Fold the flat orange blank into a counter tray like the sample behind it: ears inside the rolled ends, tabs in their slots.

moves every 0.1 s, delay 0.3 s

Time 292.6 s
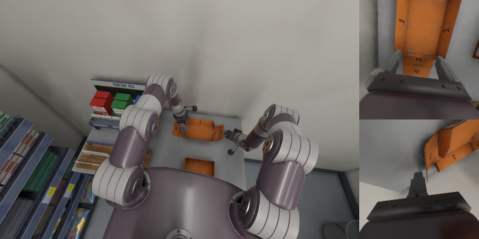C559 R574722362478573565410460515000e583611316 L513718375531595495484500401089e485603344

R499499499 L499500498
L499500497
hold
L499499499
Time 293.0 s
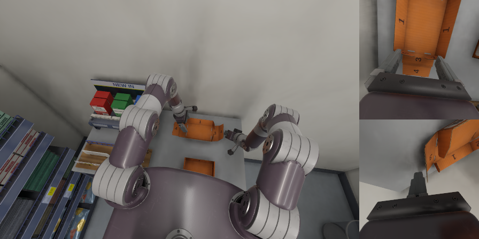C559 R574722362478573565410460515000e583611316 L512718375531595495484500401089e485603344

hold
hold
R494500500500500501500 L499503499500500500504
R490501500 L499507498
R491501501 L499508498499499500500
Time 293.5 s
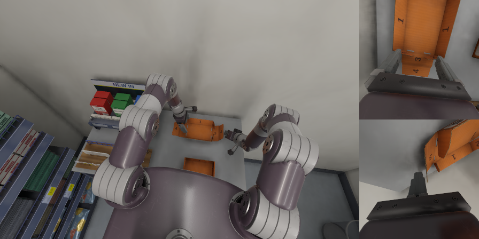C558 R574722362478573565410460515000e583611316 L512718375530595495484500401089e484603345

R494499500 L499506499
R495498500 L500505499
R495497500 L500505498500500500479
R493496500 L500506497
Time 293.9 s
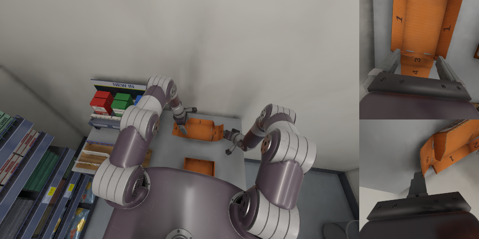C559 R571723363478573565410459515000e581612317 L512721375530595495485499401093e485606345

R492495501 L500506497499501500466
R491495502 L501507498
R490494502 L501506499500500500483
R489495501 L500507498
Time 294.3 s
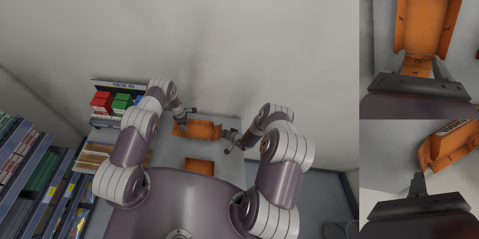C558 R568721364478573565410459515000e578610318 L512723375531595495484500401051e485608345

R489497501500500500530 L500505498
R492499500500499498500
R495500500499499496532
R492502501499500494500
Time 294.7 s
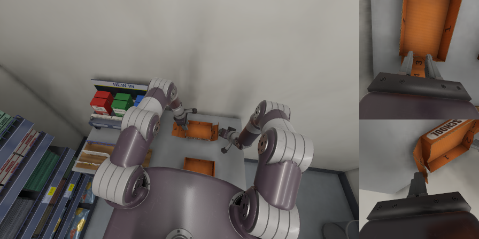C558 R564720364478573565410459515008e575609320 L513724375531595495484500401032e485609345

R486503502499500492500
R484503502499500493500
R485503502499500495491
R487505502499500495500
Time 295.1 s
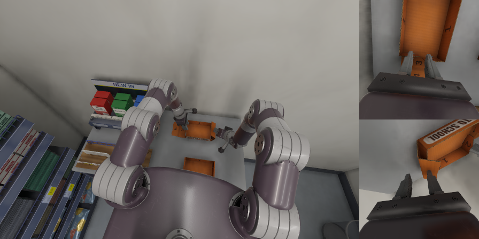C558 R560720365484575564407467515040e568608321 L513724376531595495484500401032e485609346

R488506501499500495500
R490508501498500492497
R493510501497500488494
R497512499497500485500
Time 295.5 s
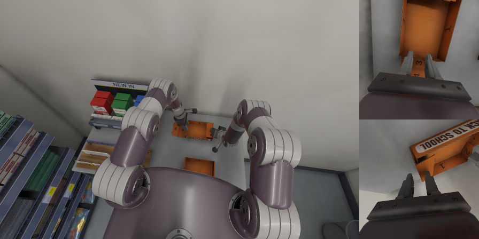C558 R555722366489577563405474516031e562609322 L513724376531595495484500401032e485609346

R500515498497500484497
R503512500497500485500
R504510499498500486496
R504507498498500490500
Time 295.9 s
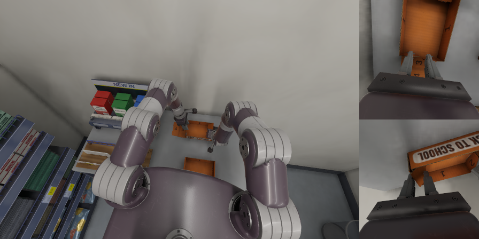C558 R553726367504580561402492516024e553611322 L513724376531595495484500401032e486609346

R504505498498500493480
R504503499499500496500
R502502500500501497500
hold
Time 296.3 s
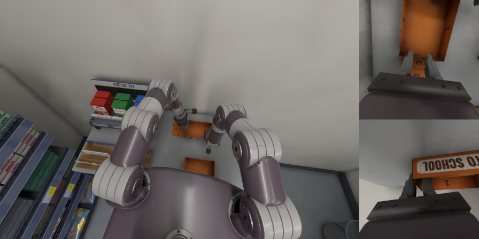C558 R555730366518580558402511515011e545616322 L513724376531595496484500401033e485609346

L500502497
L500497497
L503491497499500500482
L517482502500500497500
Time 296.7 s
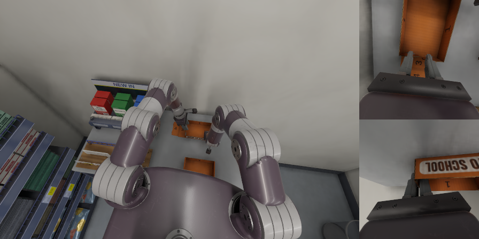C558 R555730366518580558402512515011e545616323 L513724376531595496485501401033e485609346

L532477508501500495480
L544483509501501493500
L552493507501500492500
L555500504500500493500
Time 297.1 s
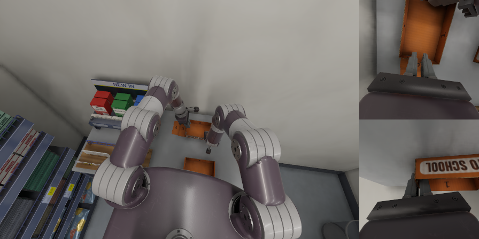C558 R555730366519580558402512515010e545616322 L520718377534594496485501401000e488605344

L554503500499500494500
L551507497500500495500
L546511496500500495500
L528511497
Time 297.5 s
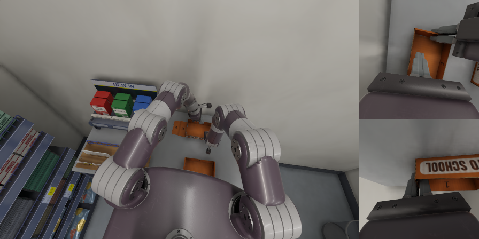C558 R554730366519580558402512516010e544615322 L543717379543590495484502401000e498612341

L509509499
L500508500
L499508500
hold
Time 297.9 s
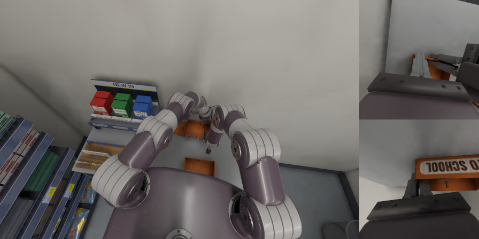C558 R554730366519580558402512516010e544616322 L555721378546588495484502401000e502623338

hold
R501502499500500498507 L499508500
L499510500
L499512500
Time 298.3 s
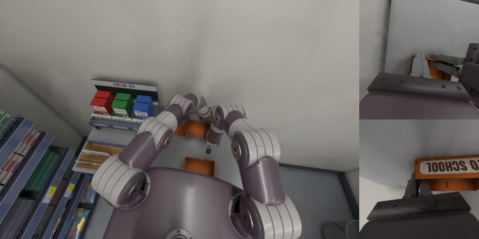C558 R555730367519580558402512516010e545616323 L556722379547588495484503401000e503625338

R501502499500501500515 L500513500
L500513500
R501499502500500500500 L499513498
R501499501
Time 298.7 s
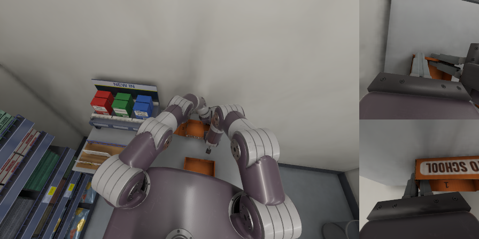C558 R555731366520579558402513516026e545617323 L556722379548588495484503401000e503626339

hold
hold
hold
hold
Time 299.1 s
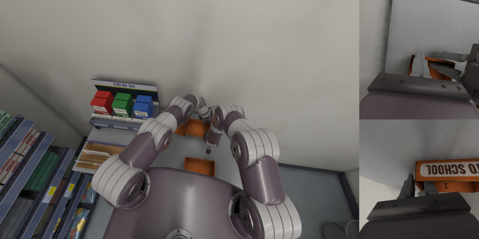C558 R555731367520579558402514516026e545617323 L556722380548587495484503401000e502627339

R501501502
R502501502
hold
hold
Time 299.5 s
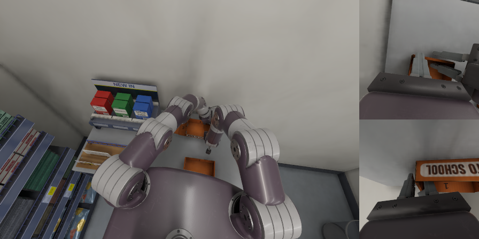C558 R555731367520579558402514516026e545616323 L556723380548587495484503401000e502627339

hold
R500496500 L498504497
R500491499 L495495498499499503500
R500485497 L486486499498497503500
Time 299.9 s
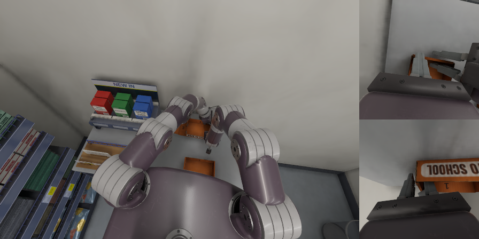C558 R556731367520579558402513516026e545617323 L556723380548587495484503401000e502627339

R499480493 L475479502498496504500
R499478492 L464483503504502507500
R501479494500502501504 L459489504512510510500
R505482495496509507500 L457494504518518514500
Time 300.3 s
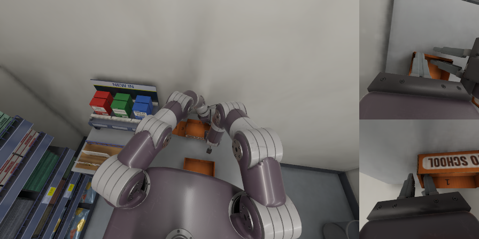C559 R555726364520579557402513516026e544613321 L551719378546589494487500401000e501621337

R507483496492518514505 L457496503521523516500
R508484497489524520500 L457496501521526517500
R505485498488527523506 L457496498520527517500
R496488503488529524500 L457496496519528517500
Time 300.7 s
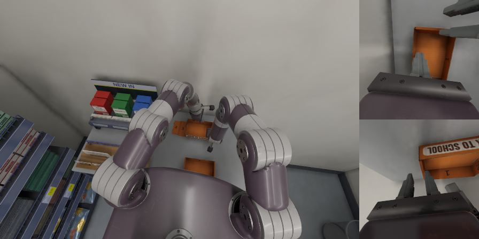C558 R557717362519584550404504528035e547600321 L532715381529595508464519409000e498604340

R487493507487530525506 L457496495518529516500
R481498509487529525500 L457497493516529516500
R479503509487528525503 L456498492515528516500
R479507507487529525500 L456500494514527516500
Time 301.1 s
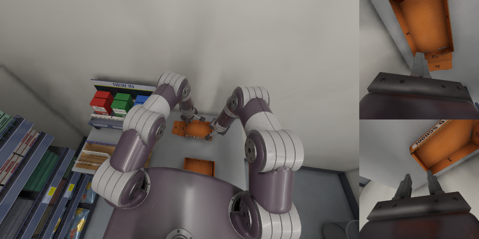C558 R556712363506595532423484562048e552593321 L517713381514596525430528434000e496597339

R479509505488529525500 L459504495514526515500
R480511503488529525500 L464510497515526514500
R482511502488528524500 L470516500514525513500
R486509502490525522500 L478517502513521511500
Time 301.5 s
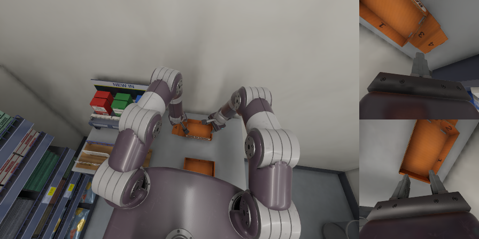C559 R547715367477596515471479593050e558599324 L497714378506590544404517479000e489594341

R490507501492521519500 L486513502511516508500
R495504500495512511500 L494507500507509504500
R498501499499504504500
hold
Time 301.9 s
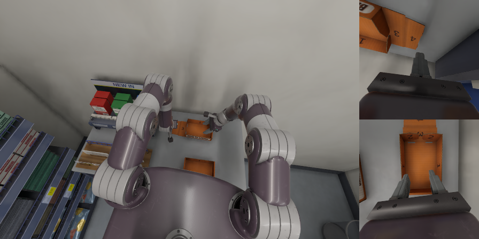C559 R541719367453587513512491599050e564609325 L487720379509581558401502513000e482604344

R500499499 L499499499500500500500
hold
hold
hold
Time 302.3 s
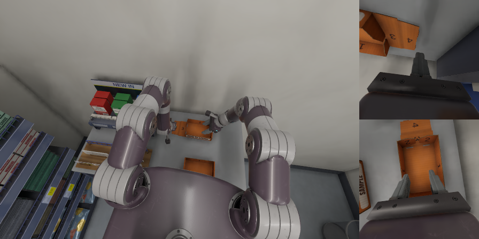C558 R540720368450585514516493598050e564610325 L487721379510580560401500515000e482606344

R500499498
R499499497 L501499499
R499499497
hold
hold
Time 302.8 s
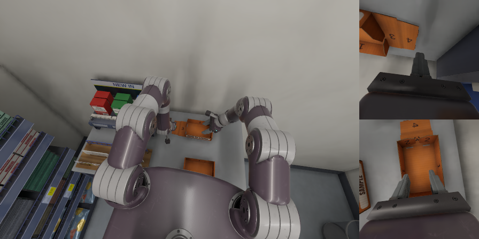C559 R540720367450585514516493598050e564610325 L487721379510580559401500515000e481606344

R499507500500501500500
R499516501500502500500
R499519501
R499518501500501500500
